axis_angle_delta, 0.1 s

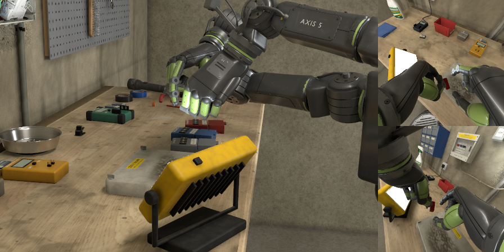R 449 -291 182, 33 32 -89, 94 -9 32, 23, tips 15 20 124, 15 74 126, 7 43 74, -10 40 66, -21 39 59. L 456 -255 166, -14 -52 -84, -95 -18 26, 0, tips 26 -56 95, 20 -46 107, 7 -45 63, -10 -43 56, -22 -41 51. Camera 1053 546 397, -57 -78 -25, -81 58 2

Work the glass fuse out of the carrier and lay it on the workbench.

right position: 0.2 0.0 0.1; rotation: -0.83 -0.33 0.44 7.9; gripper: 2.4; thumb: 0.0 0.0 0.0; index: 0.0 0.0 -0.1; middle: 0.0 0.0 0.0; ring: 0.0 0.0 0.0; little: 0.0 0.0 0.0
left position: 0.0 0.0 0.0; gripper: 0.0; thumb: -0.6 0.2 0.5; index: 0.3 1.2 -1.1; middle: -0.1 0.0 0.0; ring: 0.0 0.0 0.0; little: 0.0 0.0 0.0
